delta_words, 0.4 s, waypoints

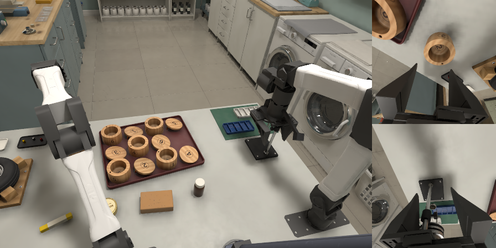R 342 565 560, 3 100 4, -95 4 -31, 75. L -379 606 607, -17 97 19, -69 2 -72, 75. Camera 690, 4 67 74, 100 -6 0

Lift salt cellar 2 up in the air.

L left 6 down 11 near 1 tipnear 1
